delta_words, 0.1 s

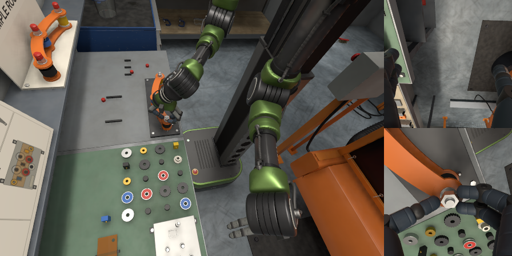R -31 634 429, 6 100 -1, 98 -6 -21, 19, tips 0 -18 128, 12 19 130, -12 17 129. L 257 572 32, -1 100 -9, 99 2 13, 126, tips 0 75 145, 12 -74 147, -12 -74 147. Base. Camera 702, 10 84 53, 99 -12 0

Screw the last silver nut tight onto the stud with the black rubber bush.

R right 0 tipnear 1 ccw 32 open 1t500500500i500500500m500501500 L right 0 B500500500
